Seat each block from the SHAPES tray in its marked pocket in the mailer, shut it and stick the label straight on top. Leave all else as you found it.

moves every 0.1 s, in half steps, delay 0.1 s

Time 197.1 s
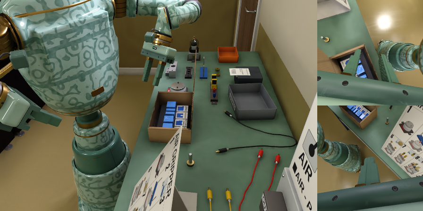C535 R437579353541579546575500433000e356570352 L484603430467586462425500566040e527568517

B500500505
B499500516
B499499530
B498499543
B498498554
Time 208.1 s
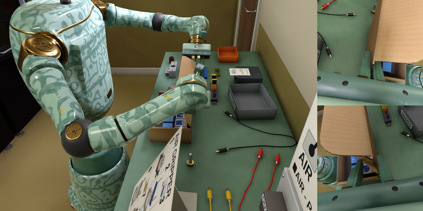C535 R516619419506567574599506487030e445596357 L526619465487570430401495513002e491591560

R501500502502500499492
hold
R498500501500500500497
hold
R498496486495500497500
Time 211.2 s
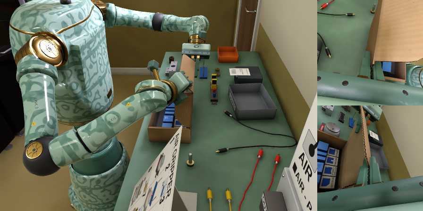C535 R515602422551535578565424491002e424601350 L526619464487571430401494514002e491590560

hold
hold
hold
L498498501500500500520
hold
hold
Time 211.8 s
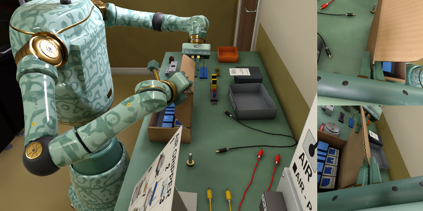C535 R515602422551535578565424491002e423601350 L526619464487571431401495514017e491590560

L499496504
L505474522
L510450541
L513434557
L517430562500500500504
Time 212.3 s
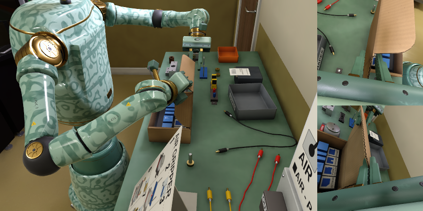C535 R515602422551535579565424491002e424601350 L527611470487571431401495513022e491587563

L533454559496500499500
L551488551492500500513
L562526539489500504500
L558552524489500504512
L528568504
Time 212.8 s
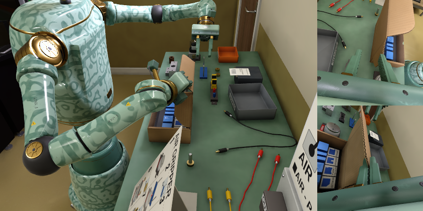C535 R515602422551535579565424491002e424601350 L539607484486566426401494514049e490583568

L496572487498500499500
L473546485
L462516493
L463500495
L465498490
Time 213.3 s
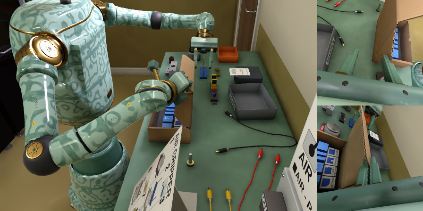C535 R515602422551535579565424491002e424601350 L536619483486564425401495514049e488590569

L465496481
L466496477
L468498472
L475498468
L481498464
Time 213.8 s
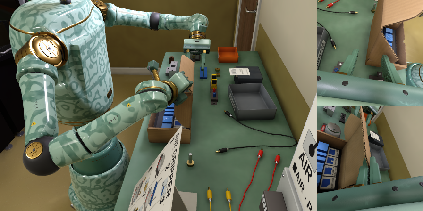C535 R515602422550535579565425492002e424601350 L528618478486565425401495514049e486592571

L486498462
L491498463
L492500467500498500497
L493500471
L494498479498500501483
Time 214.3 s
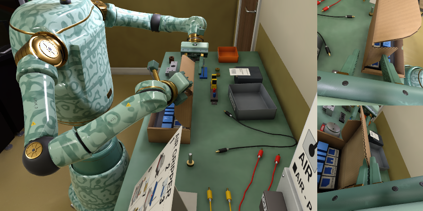C535 R515602422551535579565424491002e424601350 L525618469486565425401495514046e488593567

L496498489
L496498495500500500492
hold
L500500500
L502500514
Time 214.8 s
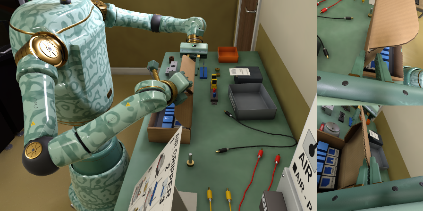C535 R515602422552535578565424491002e423601349 L524618467486564425401495514022e488593565

L503500530500498500518
R497500503 L510498545
R496500501500500500528 L516498552500500500511
R496502501 L524500551
R495498497 L527502546
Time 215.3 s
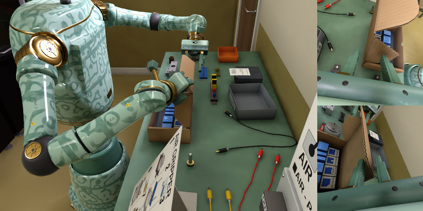C535 R515603422552535578565424491030e423601349 L526618477486564425401495514045e486593571

R485488478 L517500528
R473482452501500502500
R472486435497502511500 L500498500
R480496435493502525506
R502514451491504538500 L500500500
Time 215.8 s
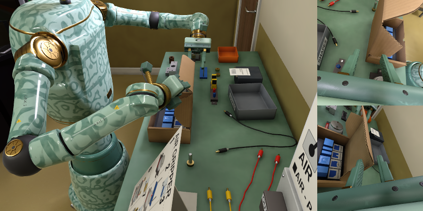C535 R510600411550539577569428491030e417596346 L529618482486564425401495514045e485592573

R521530466488508550503
R529538472486510557500
R528538475484510557503
R525538478484508557500
R519538486484508555503
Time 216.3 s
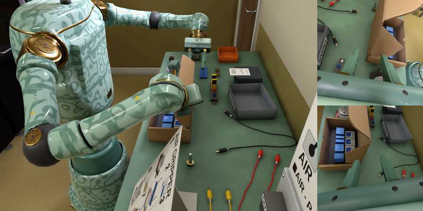C535 R515609402530567568594467491042e429591347 L530618482486564425401495514045e485592573

R508542500484510555500
R501544510484508551500
R497528509490504530500
R497508505497502509500
hold
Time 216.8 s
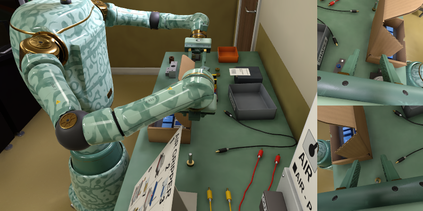C535 R517618403504580559599505487045e445587354 L530619482486564425401495514045e485592573

hold
R500500500500500500500
hold
R494500506502500499500 L494498494
R487498519507502496500 L485498484499502498500
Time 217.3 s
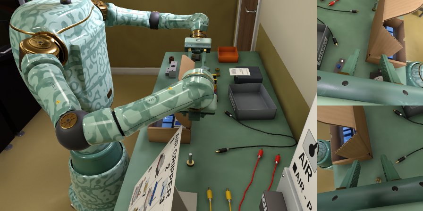C535 R517618403504580559599505486045e446587354 L530618482486564425401495514045e485592573

R484498530513502494500 L479498473499502496500
R485498538515500495500 L477498465
R490500543516500497500 L479498460
R498500547516502499500 L483500457
R501500544516500497497 L488500460500500500497
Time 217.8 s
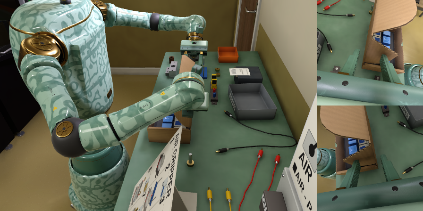C535 R514618412507573568599503486045e442592354 L525618473487564425401497515045e486593570

R499500538514500498500 L488498466
R494502527509500495494 L487500477499498496494
R488504516507500489500 L486504490499498490500
R482510510504500480494 L481508500497500482494
R478514505499500471500 L478512503496500472500
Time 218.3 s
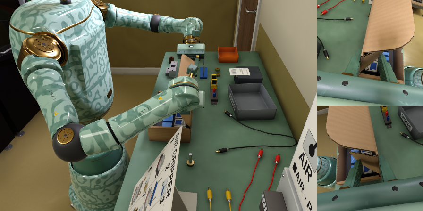C535 R513619419512565575599498486031e441597355 L521619467490565424401501514030e487594567

R474516504497500463494e440520481 L474516504493500464495
R471518503495500458495e431518479 L473518506493500458500
R469522501493500456497e424512477 L471520507492498454497
R467524502492502454500 L470524505492498452500
R470528503494500452500 L470526505494500452500
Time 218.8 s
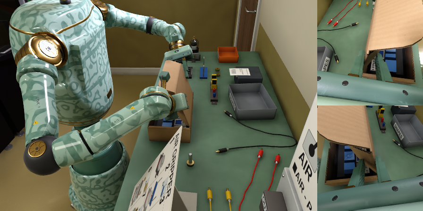C535 R506623420535560572592463487023e425601350 L514623468513560421408537513023e480599576

R471530503493500450500 L472528504494500452500
R473530502493500463500 L474526504493500463500
R474528504497500482500 L476524503496500480500
R476526503499500496503 L478522503498500494503
R478524503 L480520502
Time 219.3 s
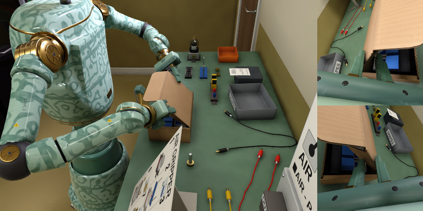C535 R499630421552549570575435489023e408600346 L507630469530549418425565511023e470607583

R481516485499500502505 L485514500501500502503
R483510453
R481492437495502512511
R469460447490504528500
R460430473483506545511
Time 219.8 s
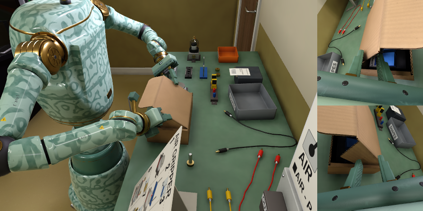C535 R493630412550553569579439489034e402593343 L505632469530549418424564511028e468609584

R456414495479506555500
R462422518478508559515
R473444548478508559500
R489468574477508555509
R500488596478508551500
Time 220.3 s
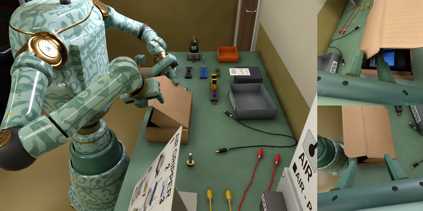C535 R484613417520582554598482490069e415588343 L505632469530549418424564511028e468609583

R506504607480506544505
R508516608485504534500
R508522600490502522503
R508526581497502509500
R507524556
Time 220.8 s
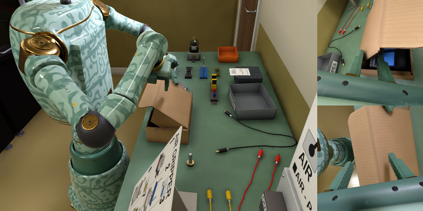C535 R486616444494591541598512486077e453594363 L505632469530549418424564511029e468609583

R504514526
hold
hold
R502510499501504504500
R504522499502506508500
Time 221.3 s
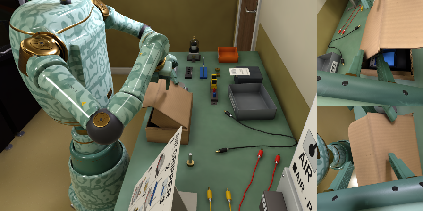C535 R487619449494591542598513486077e457597368 L505632469530549418424564511029e468609583

R504524499501504502500 L499494504500502500500
R501520498498502494496 L501490510500506500505
R500510500 L504494534
R498506501499500498500 L513500555501502504500
Re497510503 L540508542508500519500
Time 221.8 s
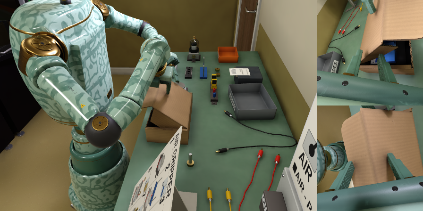C535 R488623449496591542598513483073e456599368 L505631474527549417424564514034e468606587

L569514512514498533503
L586514486517498543500
L590514474521498548503
L589512469521496548500
L582514462521496548503
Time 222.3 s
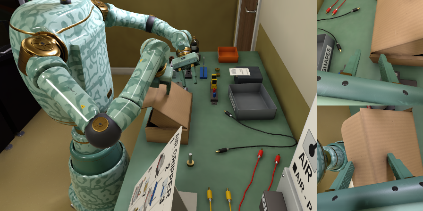C535 R488624449496591542598513483073e455600368 L525635475508567426407532519040e480597579

L558522444520496544500
L530530426516496539500
L503538415513498529500
R498500501499500498500 L486540412511498522500
R500504500498500486500 L475538418509498516500
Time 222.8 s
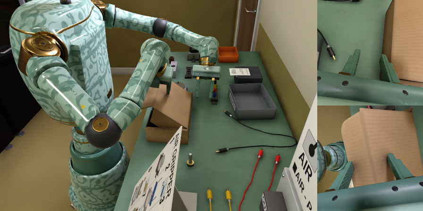C535 R488624449496591542598513483073e455600368 L535642457483575436402494519043e493593546

R504510499496500474493 L471532427508498512500
R504512499494500466500 L471524440
R506514498493500463494 L473516454
R508518500493500458500 L484508476
R508520500492500454491
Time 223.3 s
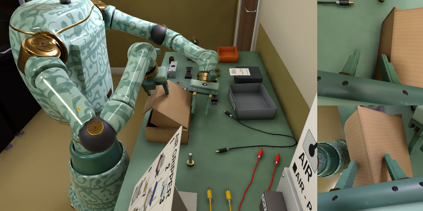C535 R489627448520590537597485483060e452601366 L528649440478576439403486518043e492595527

R508518500493500458500
R506518500495500470492
R502522499497500482500e488506493
R496526501498500494497e495494491
R494528502e501482489
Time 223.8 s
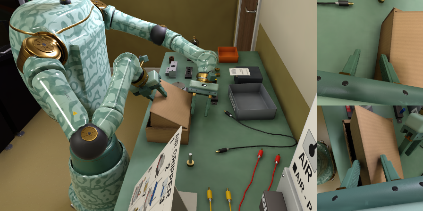C535 R490632448545583534589458485042e447604363 L528649440478576439403486518042e492595526

R492526502499500504500e505478490 L501498504
R488520502503500522500e508482498 L511480524
R484514503507502542512e511490503 L525458547
R480512504508502548500 L540448569500498494500
R478514505507500544514 L544452581500498485500
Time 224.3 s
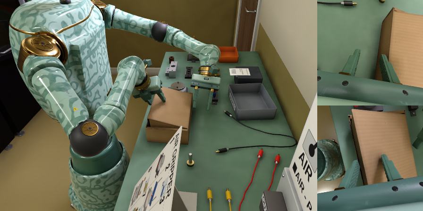C535 R487637449529589536595475483055e448600361 L532643447479576439402487517043e493593531

R478518505505500538500 L547462590498498473500
R482520503506500532500 L550474595498498465495
R488520502505500522500 L551482597496498461500
R494520500502500514500 L551484597498498461496
R498514501 L551486599498498461500e473506584
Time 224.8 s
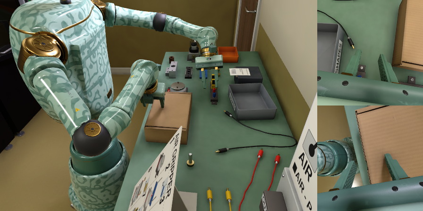C535 R483641449504591541598503483062e449601363 L545635472503578437402516515036e493589554

R498504501 L551486599498498461500
R500476500 L554490601498498461500
R505444494502500501491 L553492597496498461500
R528434468511500496500 L551492599496498459500
R553448442519500494480 L549494598498496461496
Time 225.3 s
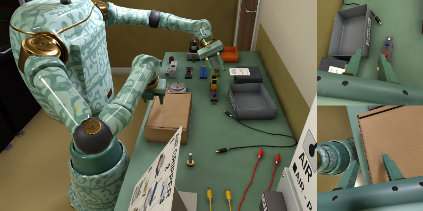C535 R484634448503590542598504483054e450599363 L559632498531570436414550513036e485590575

R569470426525500492500 L543496585498496465500
R576484420526500490467 L536498570497498471500
R569490424524502490500 L521498542499498484500
R560492436520502492500
R534496462 L500498500
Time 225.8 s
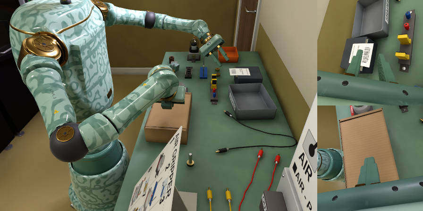C535 R502628429510579561599501483000e440595354 L568631516549560436429569511032e477593584

R513498488503500497500 L500500500500500500497
hold
R498500501
L498498499
hold
